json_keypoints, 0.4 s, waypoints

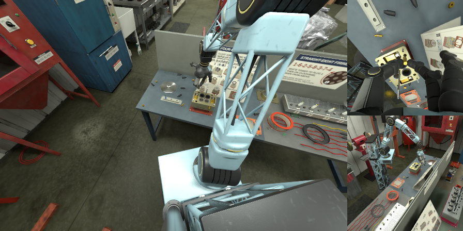R 629 -153 1004, 4 -4 -100, 55 -84 5, 7, tips 0 -16 176, 30 96 176, 0 15 178, -30 97 176. Base. Camera 9 187 1613, 54 -12 -83, -22 -98 0
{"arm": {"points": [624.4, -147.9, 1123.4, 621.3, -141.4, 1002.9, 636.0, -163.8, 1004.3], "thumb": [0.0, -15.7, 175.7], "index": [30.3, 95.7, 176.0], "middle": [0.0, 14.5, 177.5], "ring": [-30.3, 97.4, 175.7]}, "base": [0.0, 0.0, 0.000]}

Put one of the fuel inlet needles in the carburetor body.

{"arm": {"points": [622.2, -153.5, 1098.7, 620.7, -150.1, 978.4, 630.8, -167.3, 979.4], "thumb": [0.0, -7.9, 172.7], "index": [30.3, 95.5, 176.1], "middle": [0.0, 2.7, 172.7], "ring": [-30.3, 97.0, 175.9]}, "base": [0.1, 0.0, 0.000]}
